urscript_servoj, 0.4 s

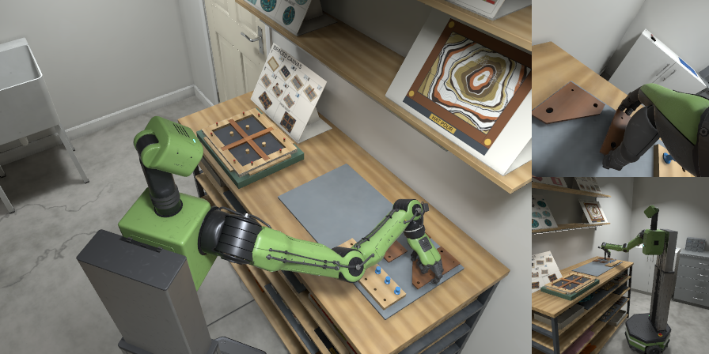R joints 31 45 57 -103 98, 423 -629 41, -1 -1 -100, -60 -80 1, 79, tips 15 1 125, 24 94 125, 6 94 125, -10 40 62. Torso joints 739. Base. Camera -521 -536 1294, 65 31 -70, 38 -92 -6
servoj([0.5399, 0.7805, 0.9950, -1.8028, 1.7070])
rq_move(46)
set_thumb([0.015, 0.001, 0.125])
set_index([0.024, 0.094, 0.125])
set_middle([0.006, 0.094, 0.125])
set_ring([-0.010, 0.040, 0.062])
set_torso([0.739])
set_base([0.000, 0.000, 0.0000])

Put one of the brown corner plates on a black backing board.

servoj([0.5786, 0.8083, 1.0705, -1.8166, 1.5428])
rq_move(84)
set_thumb([0.015, 0.013, 0.125])
set_index([0.023, 0.088, 0.126])
set_middle([0.006, 0.089, 0.125])
set_ring([-0.010, 0.041, 0.058])
set_base([0.000, 0.000, -0.0004])
